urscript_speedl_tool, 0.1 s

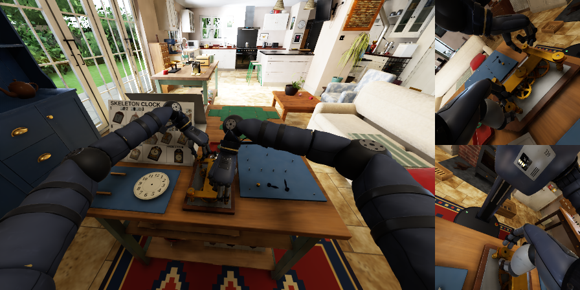R 30 421 299, 0 100 0, -34 0 -94, 28, tips 14 25 124, 24 69 125, 6 69 126, -10 40 66, -21 39 59. L -79 422 482, 1 100 0, -95 1 32, 16, tips 16 -32 124, 24 -62 125, 6 -63 125, -10 -42 56, -22 -41 51. Base. Camera 508, 0 60 80, 100 0 0

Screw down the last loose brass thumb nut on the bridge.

speedl(in_tool([0.000, 0.000, 0.000, -0.03, -0.01, -0.18]), a=5) # right
rq_move(179) # right
set_thumb([0.000, 0.000, 0.000]) # right
set_index([0.000, 0.000, 0.000]) # right
set_middle([0.000, 0.000, 0.000]) # right
set_ring([0.000, 0.000, 0.000]) # right
set_little([0.000, 0.000, 0.000]) # right
speedl(in_tool([0.002, -0.011, 0.003, -0.04, 0.02, 0.16]), a=5) # left
rq_move(253) # left
set_thumb([0.000, 0.000, 0.000]) # left
set_index([0.000, 0.000, 0.000]) # left
set_middle([0.000, 0.000, 0.000]) # left
set_ring([0.000, 0.000, 0.000]) # left
set_little([0.000, 0.000, 0.000]) # left
set_base([0.000, 0.000, 0.00])
